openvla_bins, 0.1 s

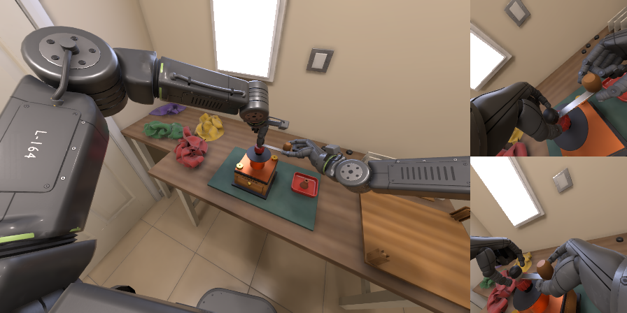R 169 -27 518, -85 -1 52, 41 -64 65, 18, tips 13 18 104, 13 61 105, 5 36 62, -8 34 56, -18 33 50. L 91 -56 541, 0 72 69, -38 64 -67, 22, tips 13 -16 104, 12 -63 105, 6 -37 57, -8 -33 50, -18 -34 45. Base. Camera 575, 0 -71 -70

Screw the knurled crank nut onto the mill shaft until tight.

128 128 128 128 128 128 55 128 128 128 128 128 128 128 128 128 128 128 128 128 128 128 128 128 128 127 105 104 70 128 128 128 128 128 128 128 128 129 128 129 129 129 129 130 128 128 128
